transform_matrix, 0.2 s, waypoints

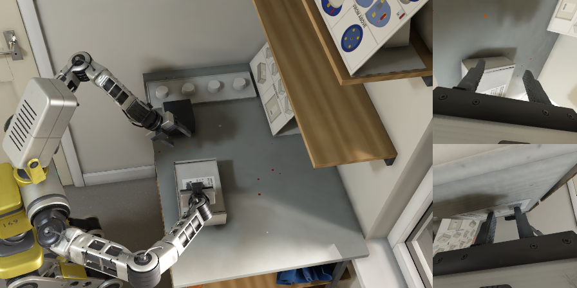R 529 -138 884, 25 78 -58, -96 29 -2, 34. L 542 32 951, 61 -19 -77, 73 -23 64, 70. Base. Camera 106 -1062 2433, 29 54 -79, 90 -43 4
right matrix: -0.150 -0.957 0.250 0.529 -0.561 0.291 0.775 -0.138 -0.814 -0.024 -0.580 0.884; gripper: 0.034
left matrix: 0.298 0.733 0.611 0.542 0.955 -0.228 -0.192 0.032 -0.001 0.640 -0.768 0.951; gripper: 0.070
base: 0.000 0.000 0.000

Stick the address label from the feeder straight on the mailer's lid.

right matrix: -0.154 -0.957 0.245 0.529 -0.566 0.288 0.773 -0.138 -0.810 -0.020 -0.586 0.873
left matrix: 0.311 0.727 0.612 0.554 0.950 -0.237 -0.202 0.071 -0.002 0.644 -0.765 0.957
